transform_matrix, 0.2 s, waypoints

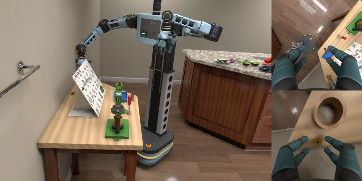R 402 -510 828, -1 1 -100, 79 61 0, 42, tips 19 -29 131, 19 29 131, -19 29 131, -19 -29 131. L 303 277 1166, -1 0 -100, 98 -18 -1, 54, tips 18 35 131, 19 -35 131, -19 -36 131, -19 35 131. Base. Camera 1443 1061 1455, -69 -61 -39, -68 73 6
right matrix: -0.609 0.793 -0.006 0.402 0.793 0.609 0.009 -0.510 0.011 0.001 -1.000 0.828; gripper: 0.042; thumb: 0.019 -0.029 0.131; index: 0.019 0.029 0.131; middle: -0.019 0.029 0.131; ring: -0.019 -0.029 0.131
left matrix: 0.182 0.983 -0.008 0.303 0.983 -0.182 0.003 0.277 0.002 -0.009 -1.000 1.166; gripper: 0.054; thumb: 0.018 0.035 0.131; index: 0.019 -0.035 0.131; middle: -0.019 -0.036 0.131; ring: -0.019 0.035 0.131
base: 0.000 0.000 0.000

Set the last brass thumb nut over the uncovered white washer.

right matrix: -0.606 0.795 0.000 0.402 0.795 0.606 0.005 -0.509 0.004 0.003 -1.000 0.817; gripper: 0.041
left matrix: 0.182 0.983 -0.008 0.303 0.983 -0.182 0.002 0.277 0.001 -0.009 -1.000 1.166; middle: -0.019 -0.035 0.131
